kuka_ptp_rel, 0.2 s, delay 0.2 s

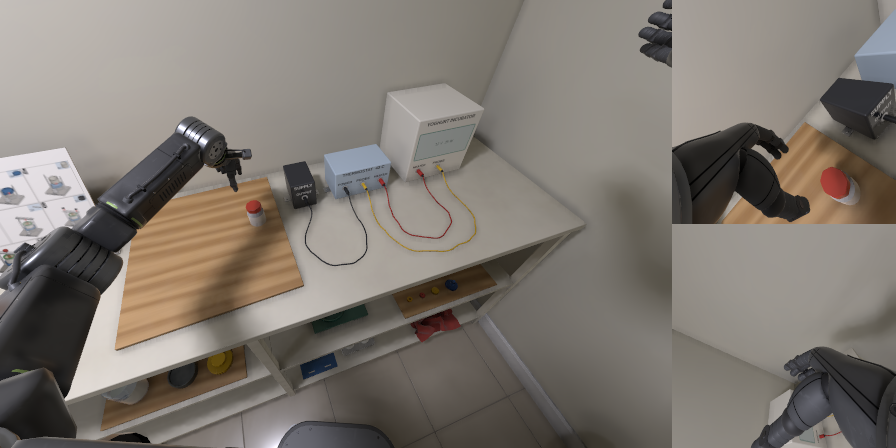R joints 1 124 24 129 -129 63 15, 518 -316 1443, 96 29 1, 28 -90 -33, 81, tips 13 -10 103, 18 89 104, 3 90 105, -11 90 102, -24 88 86. L joints 61 39 -52 72 40 -70 39, 675 298 1039, 0 1 -100, -97 -24 0, 56, tips 13 -5 104, 20 -74 106, 5 -74 105, -9 -34 56, -18 -33 50. Torso joints 826. Base. Camera 131 -3 1494, 66 4 -75, 5 -100 0

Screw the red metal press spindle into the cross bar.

R: PTP_REL {A1 0.58, A2 -0.74, A3 -0.50, A4 0.10, A5 -0.12, A6 -0.09, A7 -0.52}
L: PTP_REL {A1 0.03, A2 -0.02, A3 -0.09, A4 0.54, A5 -0.25, A6 -0.40, A7 0.41}
L: GRIP(56.4)
SET_base({forward 0.1, left 0.4, turn_left 0.07})
